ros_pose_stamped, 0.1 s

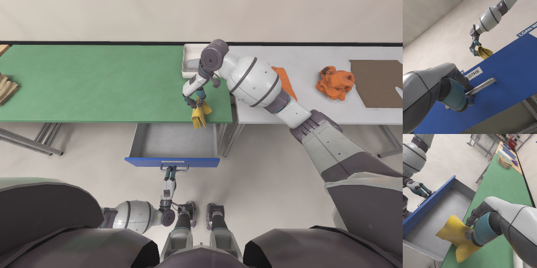R 558 18 970, 1 -22 -98, 2 98 -22, 0, tips 24 50 152, 33 72 155, 6 70 154. L 300 172 675, 93 -1 -37, -37 0 -93, 0, tips 22 -51 152, 33 -62 154, 7 -57 151. Base. Head 0 63. Camera 111 1 1514, 45 0 -89, 0 -100 0
right_pose: {position: {x: 0.5582, y: 0.0178, z: 0.9696}, orientation: {x: 0.011, y: 0.994, z: -0.110, w: 0.005}}
right_gripper: {position: 0.0003}
right_thumb: {thumb_x: 0.0237, thumb_y: 0.0501, thumb_z: 0.1516}
right_index: {index_x: 0.0328, index_y: 0.0717, index_z: 0.1547}
right_middle: {middle_x: 0.0058, middle_y: 0.0700, middle_z: 0.1537}
left_pose: {position: {x: 0.3004, y: 0.1721, z: 0.6754}, orientation: {x: -0.585, y: 0.587, z: -0.399, w: 0.393}}
left_gripper: {position: 0.0000}
left_thumb: {thumb_x: 0.0222, thumb_y: -0.0510, thumb_z: 0.1516}
left_index: {index_x: 0.0327, index_y: -0.0621, index_z: 0.1536}
left_middle: {middle_x: 0.0071, middle_y: -0.0567, middle_z: 0.1512}
base: {forward: 0.0000, left: 0.0000, turn_left: 0.000}
head: {pan: 0.001, tilt: 1.099}

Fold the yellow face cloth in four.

right_pose: {position: {x: 0.5295, y: 0.0229, z: 0.9637}, orientation: {x: 0.008, y: 0.991, z: -0.136, w: 0.000}}
right_gripper: {position: 0.0000}
right_thumb: {thumb_x: 0.0258, thumb_y: 0.0778, thumb_z: 0.1391}
right_index: {index_x: 0.0291, index_y: 0.0500, index_z: 0.1452}
right_middle: {middle_x: 0.0060, middle_y: 0.0613, middle_z: 0.1497}
left_pose: {position: {x: 0.2987, y: 0.1707, z: 0.6774}, orientation: {x: -0.585, y: 0.588, z: -0.398, w: 0.392}}
left_thumb: {thumb_x: 0.0275, thumb_y: -0.0809, thumb_z: 0.1376}
left_index: {index_x: 0.0285, index_y: -0.0442, index_z: 0.1447}
left_middle: {middle_x: 0.0066, middle_y: -0.0529, middle_z: 0.1490}
base: {forward: 0.0001, left: 0.0000, turn_left: 0.000}
